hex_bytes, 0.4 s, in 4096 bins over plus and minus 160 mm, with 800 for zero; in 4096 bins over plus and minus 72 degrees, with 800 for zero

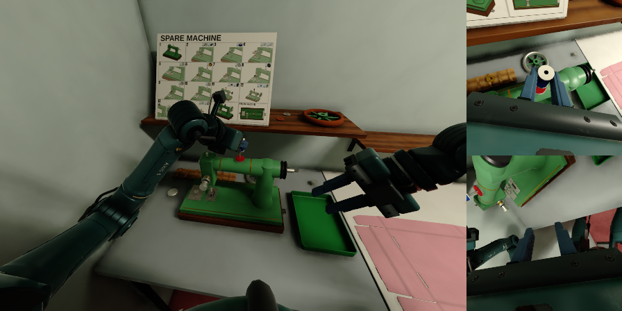R 197 269 219, -61 77 21, 63 63 -46, 37. L 20 240 410, 51 59 63, 78 0 -62, 22. Base. Head 8 35. Camera 1347, 0 57 82, 100 0 0

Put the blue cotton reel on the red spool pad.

800800800800800800AAD7A1801842800800800DBE800800800800800
